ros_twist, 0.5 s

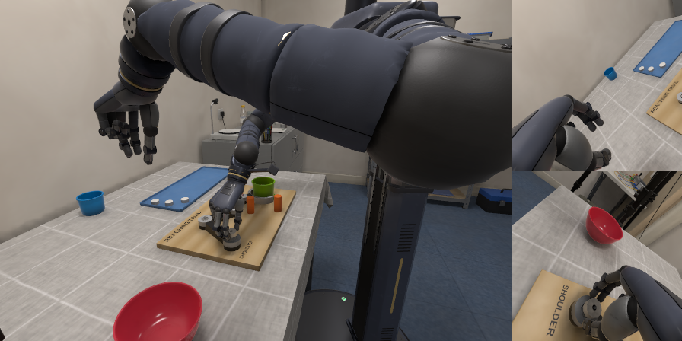R 381 75 804, 0 -1 -100, 56 83 -1, 33, tips 15 23 125, 24 70 126, 7 71 126, -10 42 61, -22 40 56. L 520 241 1075, 11 -9 -99, -76 64 -14, 35, tips 15 -21 125, 24 -72 126, 6 -72 126, -10 -40 66, -21 -39 60. Base. Camera 320 685 1185, -2 -95 -32, -100 3 -2

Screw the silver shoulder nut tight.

right_twist: {linear: {x: 0.000, y: -0.002, z: 0.000}, angular: {x: 0.00, y: 0.00, z: 1.45}}
right_gripper: {position: 0.032}
right_thumb: {thumb_x: 0.000, thumb_y: 0.000, thumb_z: 0.000}
right_index: {index_x: 0.000, index_y: 0.002, index_z: 0.000}
right_middle: {middle_x: 0.000, middle_y: 0.000, middle_z: 0.000}
right_ring: {ring_x: 0.000, ring_y: -0.001, ring_z: 0.005}
right_little: {little_x: 0.001, little_y: 0.000, little_z: 0.006}
left_twist: {linear: {x: 0.000, y: 0.000, z: 0.000}, angular: {x: 0.00, y: 0.00, z: 0.00}}
left_gripper: {position: 0.035}
left_thumb: {thumb_x: 0.000, thumb_y: 0.000, thumb_z: 0.000}
left_index: {index_x: 0.000, index_y: 0.000, index_z: 0.000}
left_middle: {middle_x: 0.000, middle_y: 0.000, middle_z: 0.000}
left_ring: {ring_x: 0.000, ring_y: 0.000, ring_z: 0.000}
left_little: {little_x: 0.000, little_y: 0.000, little_z: 0.000}
cmd_vel: {linear: {x: 0.000, y: 0.000}, angular: {z: 0.000}}
